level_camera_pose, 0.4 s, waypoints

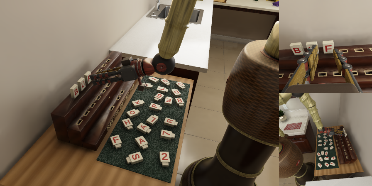R -142 461 720, -89 39 24, 28 4 96, 41. Camera 645, 3 60 80, 100 -5 0
R465615430411539524528504596041

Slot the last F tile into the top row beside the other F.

R473620416431572506534525591041
